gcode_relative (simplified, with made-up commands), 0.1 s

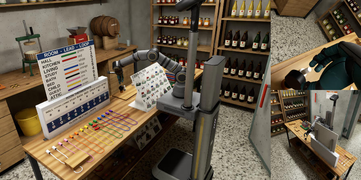R 590 97 113, 0 0 -100, 37 -93 0, 29, tips 13 18 105, 20 60 105, 5 60 105. Base. Camera -508 1311 823, 55 -71 -44, -80 -60 -4

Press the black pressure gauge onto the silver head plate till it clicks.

G91 G1 X0.6 Y-0.9 Z-4.0 A0.0 B0.0 C0.0 S28.9
